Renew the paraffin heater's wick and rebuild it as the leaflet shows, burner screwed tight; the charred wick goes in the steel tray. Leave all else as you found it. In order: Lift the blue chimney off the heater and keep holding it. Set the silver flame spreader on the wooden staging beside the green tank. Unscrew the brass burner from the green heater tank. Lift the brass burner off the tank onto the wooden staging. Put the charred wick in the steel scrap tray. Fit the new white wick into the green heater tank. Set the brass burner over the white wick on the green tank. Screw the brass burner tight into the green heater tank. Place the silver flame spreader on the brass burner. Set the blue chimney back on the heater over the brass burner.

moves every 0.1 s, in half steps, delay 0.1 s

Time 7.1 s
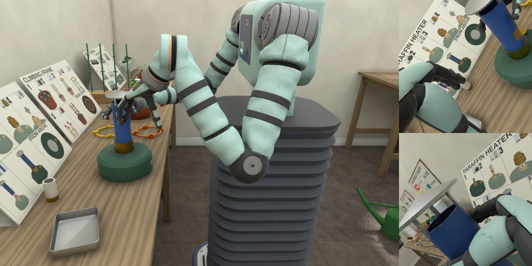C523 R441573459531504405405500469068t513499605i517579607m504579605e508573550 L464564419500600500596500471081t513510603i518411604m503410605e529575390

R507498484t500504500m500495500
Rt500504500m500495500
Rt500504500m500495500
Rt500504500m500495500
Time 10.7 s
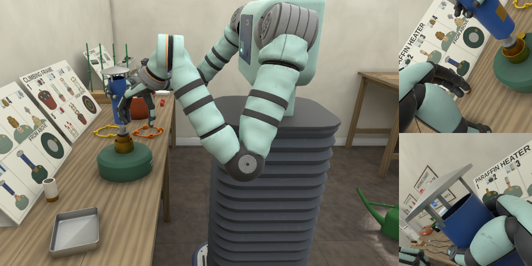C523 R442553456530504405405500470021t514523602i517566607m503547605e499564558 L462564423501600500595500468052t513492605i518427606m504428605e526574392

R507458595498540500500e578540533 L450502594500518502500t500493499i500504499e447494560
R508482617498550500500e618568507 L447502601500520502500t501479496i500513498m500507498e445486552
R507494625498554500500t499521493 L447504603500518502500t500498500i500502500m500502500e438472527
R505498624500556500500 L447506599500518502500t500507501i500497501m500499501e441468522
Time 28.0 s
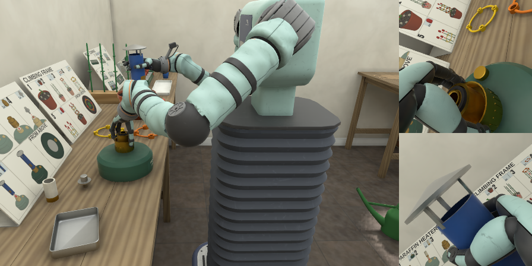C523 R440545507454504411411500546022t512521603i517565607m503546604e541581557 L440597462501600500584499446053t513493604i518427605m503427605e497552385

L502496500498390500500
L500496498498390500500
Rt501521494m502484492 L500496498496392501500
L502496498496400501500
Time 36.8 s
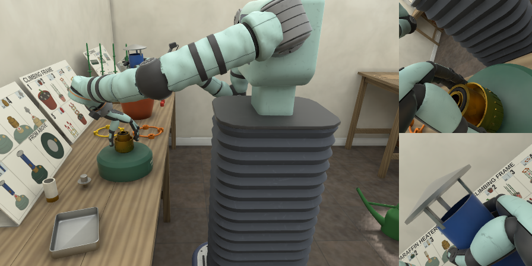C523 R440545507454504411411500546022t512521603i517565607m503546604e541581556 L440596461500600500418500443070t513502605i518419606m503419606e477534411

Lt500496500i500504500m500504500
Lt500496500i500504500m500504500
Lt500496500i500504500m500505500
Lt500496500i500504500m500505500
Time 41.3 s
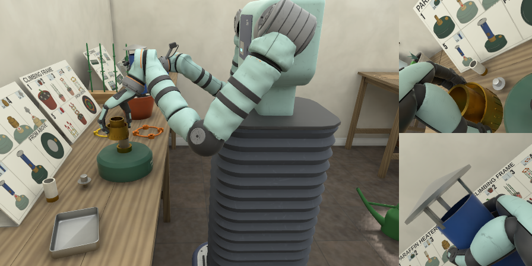C523 R440545507454504411411500546022t512521603i517565607m503546604e541581556 L442579440501600499584500555053t513493605i518428606m503428605e506569409

L511568406500526498500
L508584431500526498500
L505598462500524498500
L503600485500520500500e521492471
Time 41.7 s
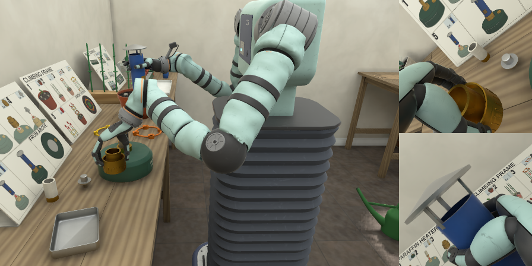C523 R440544506454504411411500546022t512521603i517565607m503546604e541581557 L443596422502600498592499538053t513493605i518428606m503428605e514562379

Rt501522494i499497500m502484493 L502584498500512500500e512500489
L502562500e507506503
L502542502
L502526500
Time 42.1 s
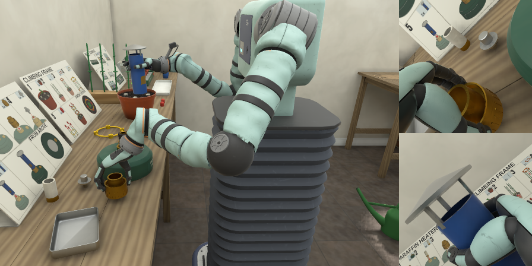C523 R440545507454504411411500546022t512521603i516565607m502547605e541581556 L443613421503600497595498531053t513493605i518428606m503428605e517562376

L502512500
hold
L502496502
hold
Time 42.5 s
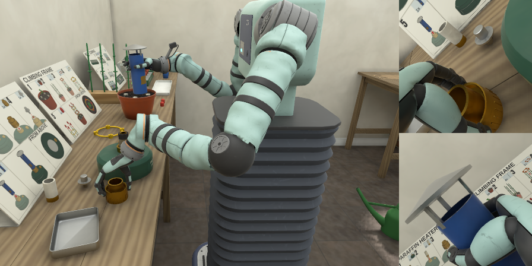C523 R440545507454504411411500546022t512521603i516565607m502547605e541581556 L443616421502600497595499531053t513493605i518428606m503428605e518562377

L502498502t501484498i499511499m501506499
Lt500495500i499504500m500502500
Lt500501500i500499500m500499500
Lt500501500i500498500
L502492500t500501500i500498500m500498500
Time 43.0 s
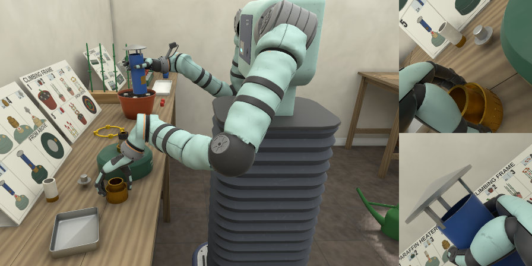C523 R440545507454504411411500546022t512521603i516565607m502547605e541581556 L444616421502600498595499531056t513495605i518426605m503427605e518562377

L502474500t500502500i500498500m500497500
Rt500521494m502483491 L502452500t500505500i500495500m500494500
L502432500t500507500i500494500m500493500
L501420506500506500500t500505500i500495500m501495500e485482489
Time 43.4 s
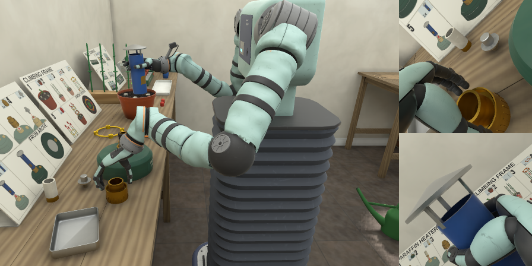C523 R440545507454504411411500546022t512521603i516565607m503547605e541581556 L444609421502600498595499531064t513499605i518422606m503422605e518562376

L498420539502524500500e470476494
Rm501484493 L494424573502544500500e456474503
L494430591502558500500e449472510
L494434599502564502500e444470517
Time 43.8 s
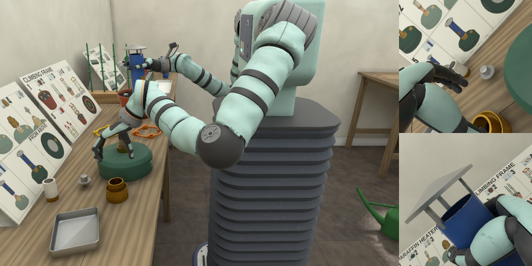C523 R440545506454504411411500546022t512522603i516565607m504547605e541581556 L443592432501600498600499508072t513503605i518419605m504419605e512557375

Rm500485493 L495434603502566502500
L494440601504564499500
L494458593504558499500
L497482576504548501500
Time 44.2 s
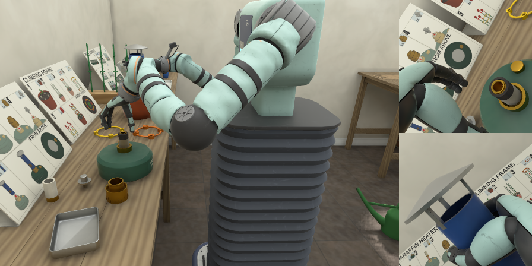C523 R440545507454504411411500546022t512522603i516565607m505548605e541581556 L441579453501600499592499462072t513503605i518419605m504419605e499551380

L499512543502530502500
L501530514
L502524502
Rt501520495 L502506500502500500500
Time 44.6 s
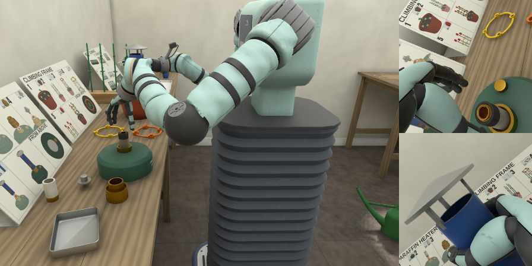C523 R440545507454504411411500546022t512522603i516565607m505548605e541581556 L440583461500600500584500445072t513503605i518419605m504419605e495550385

hold
hold
hold
hold
L502518498t500495500i500505500m500505500
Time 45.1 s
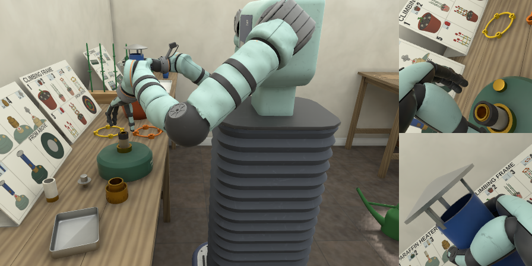C523 R440545507454504411411500546022t512521603i516565607m505547605e541581556 L440583462500600500584500445072t513503605i518419605m504419605e496551385

L502538498498498500500t500490500i500511500m500511500
Ri500497500m500484492 L502544500t500489500i500511500m500512500
L502538500t500490500i500511500m500512500
Rm501483492 L502522500t500490500i500511500m500512500
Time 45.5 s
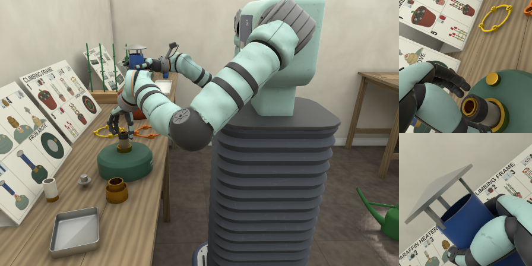C523 R440545507454504411411500546022t512521603i516565607m503547605e541581556 L440591461500600500584499446051t513493605i518429606m504430605e498554386

Rm502483491 Lt500490500i500512500m500512500
Lt500490500i500513500m500512500
Lt500490500i500506500m500506500
Rm500485494 Lt500496500
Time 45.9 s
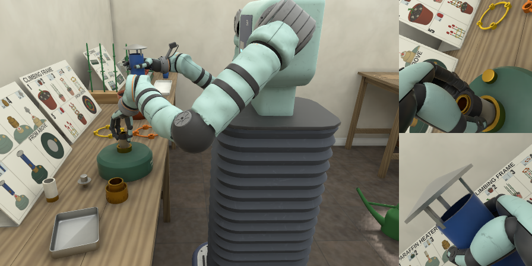C523 R440545507454504411411500546022t513521603i516565607m504547605e541581556 L440593461500600500584500446027t513483605i518443606m504444606e499555386

Rm500487494 Lt500493498i499506498m500502499
Lt501486496i499511497m500504498
Rm498489495 Lt502480494i499514495m500506497
hold
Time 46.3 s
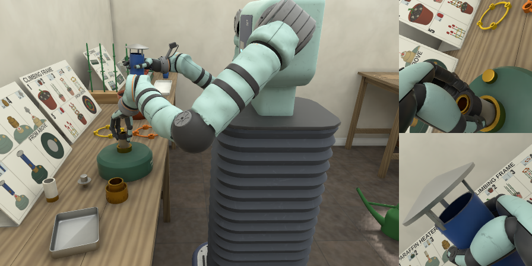C523 R440545507454504411411500546022t513521603i517565607m507548605e541581556 L440593461500600500584500446025t513481605i518443606m503444605e499555386

Rt502520494i500497499m498485493 Lt502479494i499516495m500508497
Rt502520495m499482492 L502494500
L502478500
Rt500519495i500497500m503483491 L502460500
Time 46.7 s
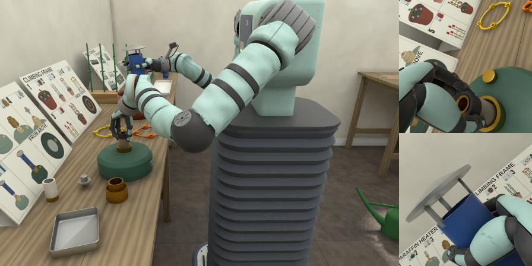C523 R440545507454504411411500546021t514522603i517564606m503547605e541581556 L440593461500600500584500446024t513481605i518444605m503445605e499555386

L502442500
Rm500483492 L502430498
L502424500
L503426495
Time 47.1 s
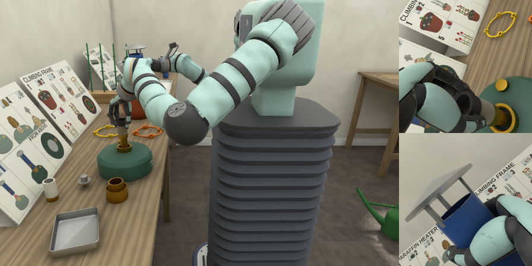C523 R440545507454504411411500546021t514522603i517564606m504547605e541581556 L440580461500600500584500446024t513481605i518444605m503445605e495550385

Rm500485493 L500438469500492500500
L496458440500484500500
Rm501483491 L492492410500478500500
Rt499520495m503482491 L493522393500472500500
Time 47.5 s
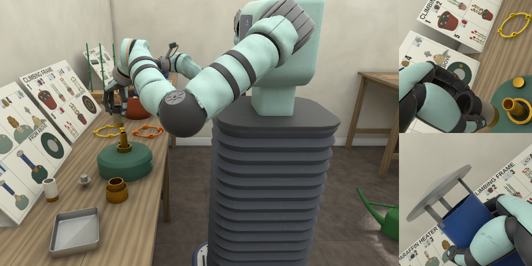C523 R440545507454504411411500546021t514522603i516564606m501546605e541581557 L439569452500600500588500453024t513481605i518444605m503446605e494543380

L491536387500470500500
L491538386500470500500
Ri501497500m501485493 L491538387498470500500
L492538389498470500500
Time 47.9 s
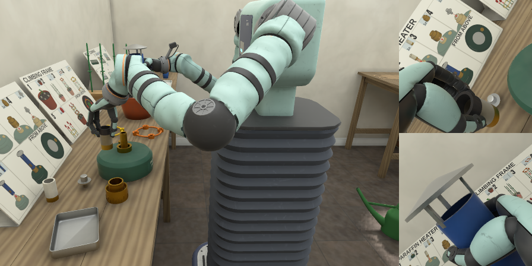C523 R440545506454504411411500546021t513521603i517564606m504547605e541581557 L437577427500600500597500474024t513481605i518444605m503446605e506544367

Rm501484492 L490538390498472500500t501478493m501506498
Rm502483491 L489538388498472500500
L491536387498470502500
L492536391498470502500
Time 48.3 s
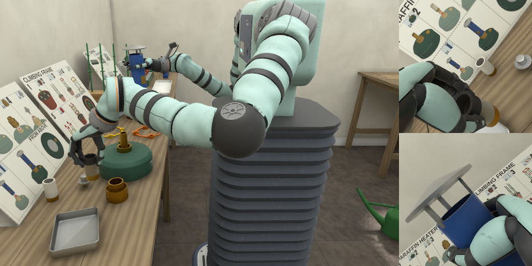C523 R440545507454504411411500546021t513522603i518564606m503546604e541581557 L434586402500600500600500496024t513481604i518444605m503445605e517543359

Rm501484492 L493542407498474500500
L494548430498480500500
L498546462
Rt500521494m500486493 L500540490
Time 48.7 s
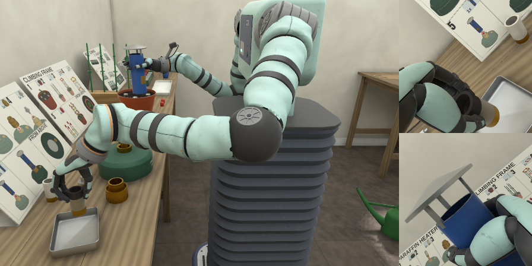C523 R440545506454504411411500546021t513522603i518564606m504546604e541581557 L432597384500600499599500513024t513481604i518444605m503445605e523544357

L503522504
L503504505
Rt500520495m498489496
hold
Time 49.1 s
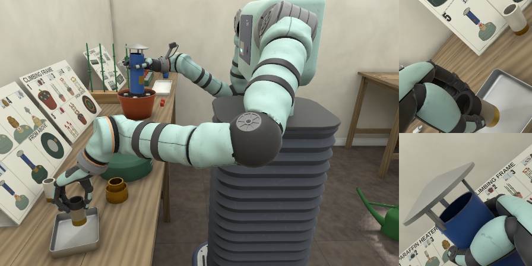C523 R440545506454504411411500546021t512522603i518563606m507548605e541581556 L433601383500600499599500513024t513481604i518444605m503445605e524546358

Rt501519495m497486494
Rm498482491
Rm501481490 L500496502
L499496504
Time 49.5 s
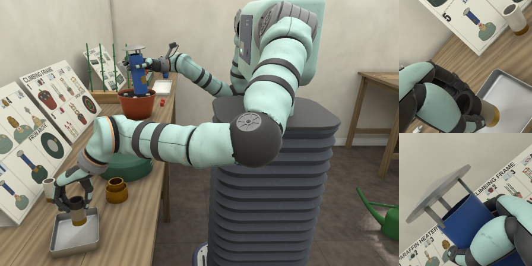C523 R440545506454504411411500546021t513522603i518564606m503547604e541581556 L433601383500600499599500513024t513481604i518444605m503445605e524546358

hold
hold
hold
L494508501502498502500
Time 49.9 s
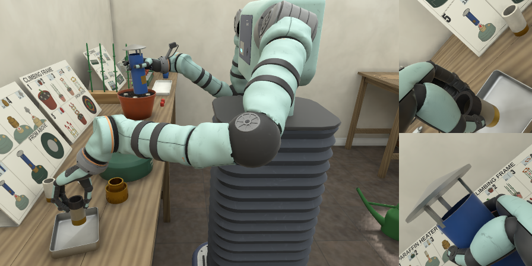C523 R440545506454504411411500546021t513522603i518564606m503546604e541581556 L432601384500600499599500513024t513481604i518444605m503445605e523546358

L486520501
L488528500502500502500
L496532501
L502526502
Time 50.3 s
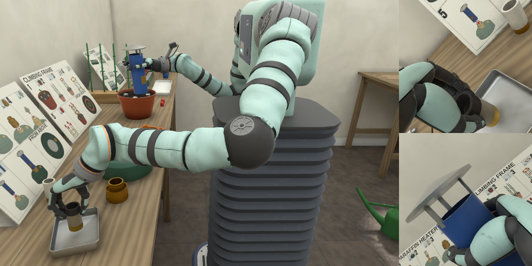C523 R440545506454504411411500546021t513522603i518564606m503546604e541581556 L430607384499600501599501513024t513481604i518444605m503445605e522548361

L502518502
hold
L502500502
hold
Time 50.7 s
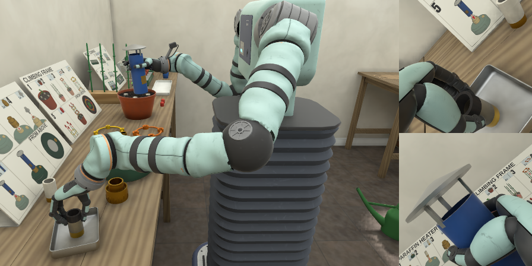C523 R440545506454504411411500546021t513522603i518564606m503546604e541581556 L430610384499600501599501513024t513481604i518444605m503445605e522551362

hold
Lt501484496i499512497m500505499
Lt500495499i500504499m500502499
Lt500501500i500499500m500499500
L502492502t500501500i500499500
L502476502t500501500i500498500m500498500
L500456502t500502500i500498500m500498500
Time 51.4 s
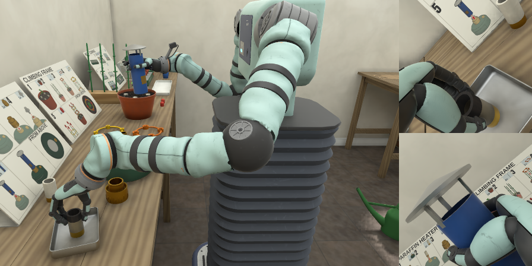C523 R440545506454504411411500546021t513522603i518564606m503546604e541581556 L430610384499600501599501513028t512483605i518442606m503444605e522551362

L497436507500502500500t500505500i500494500m500493500
L489428515500504500500t500509500i500489500m500488500
L462446543500510500500t500512500i500486500m500485500
L437472570500518498500t500508500
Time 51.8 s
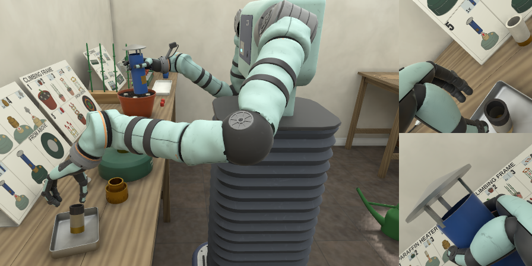C523 R440544506454504411411500546021t513522603i518564606m503546604e541581556 L427597386498600501599501511043t512489605i518434606m503434606e520546359

L425484583500522498500
L424486587500522500500
L426484587498522500500
L427486584498522502500
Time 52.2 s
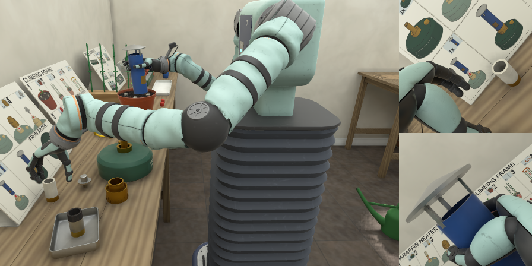C523 R440545506454504411411500546021t513522603i518564606m503546604e541581556 L411594404500600501600500495057t512496605i518426606m503426605e504546371

L443504569500518502500
L459524549500512502500
L479534525
L495534507
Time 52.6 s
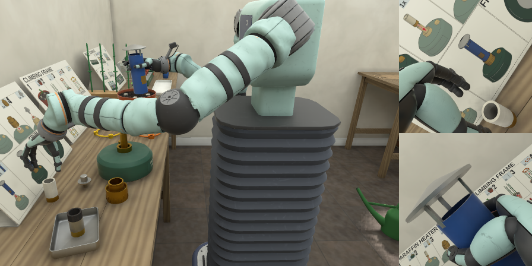C523 R440545507454504411411500546021t513522603i518564606m503546604e541581556 L399597417500600501599500483057t512496605i518426606m503426605e491545386

L502520500
L504506499
L504500499500500500500
Rt499520495i499497500m502484492
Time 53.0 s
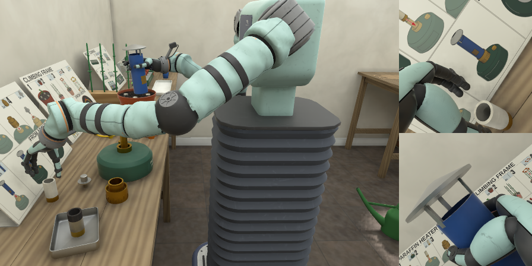C523 R440545507454504411411500546021t513522603i518564606m503546604e541581556 L398601417500600501599500483057t512496605i518426606m503426605e490546388

hold
hold
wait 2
L504496499
hold
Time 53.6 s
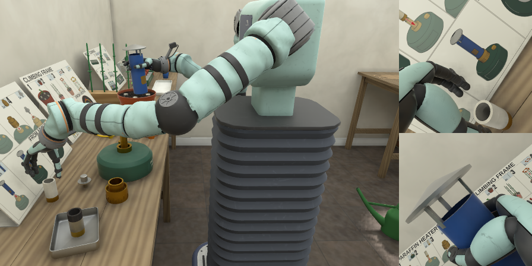C523 R440545507454504411411500546021t512522603i517564606m503546604e541581556 L398601417500600501599500483057t512496605i518426606m503426605e490546389

hold
hold
L502518500t500496500i500502500m500505500
L502538502498502500500
L502542502t500496500i500502500m500505500
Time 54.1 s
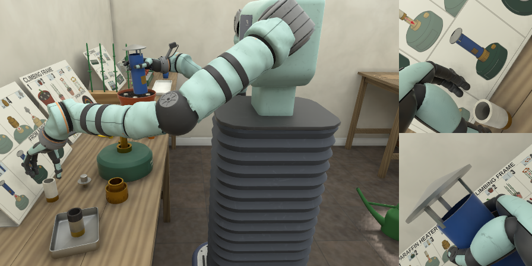C523 R440545507454504411411500546021t512522603i517564606m503546604e541581556 L399603417500600501599500483056t512495605i518426606m503427605e490547389

L502536500t500496500i500503500m500505500
L502520500t500496500m500505500
Lt500496500i500503500m500505500
Lt500496500i500503500m500505500
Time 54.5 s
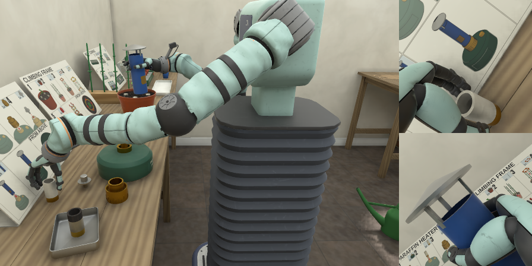C523 R440545507454504411411500546021t512522603i517564606m503546604e541581556 L399611417500600500598500483046t512490605i518430606m503434606e490549393

Lt500496500i500504500m500506500
Lt500496500i500504500m500506500
Lt500496500i500506500m500506500
Lt500496500i500506500m500506500
